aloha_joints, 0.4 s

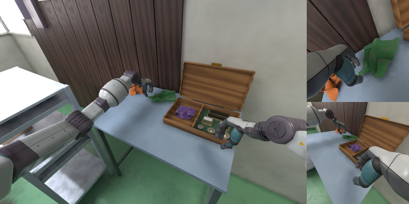R joints 125 62 -113 104 -70 36 -172, 710 -223 1013, -19 33 -93, 87 49 0, 34, tips 21 31 153, 30 85 154, 6 85 154. L joints 79 25 -27 52 35 -58 3, 1018 375 900, 10 -1 -100, -100 1 -10, 38, tips 21 -29 153, 30 -87 155, 6 -87 154. Torso joints 475. Base. Camera 239 -205 1554, 65 45 -61, 52 -85 -8
[1.382, 0.444, -0.467, 0.906, 0.610, -1.011, 0.059, 0.32, 0.021, -0.029, 0.153, 0.030, -0.087, 0.155, 0.006, -0.087, 0.154, 2.179, 1.090, -1.976, 1.818, -1.222, 0.629, -3.005, 0.29, 0.021, 0.031, 0.153, 0.030, 0.085, 0.154, 0.006, 0.085, 0.154, 0.475, 0.000, 0.000, 0.000]

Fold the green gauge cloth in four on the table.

[1.377, 0.434, -0.466, 0.875, 0.611, -0.981, 0.046, 0.32, 0.021, -0.029, 0.153, 0.030, -0.087, 0.155, 0.006, -0.087, 0.154, 2.179, 1.090, -1.976, 1.818, -1.222, 0.629, -3.005, 0.29, 0.021, 0.031, 0.153, 0.030, 0.085, 0.154, 0.006, 0.085, 0.154, 0.475, 0.000, 0.000, 0.000]
